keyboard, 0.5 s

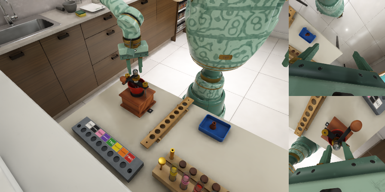R -57 443 619, 0 100 0, -98 0 -21, 35. L 519 346 492, 1 100 0, 99 -1 -13, 110. Base. Camera 654, -3 70 72, 100 4 0

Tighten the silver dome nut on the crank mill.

R> s1 q17 x35
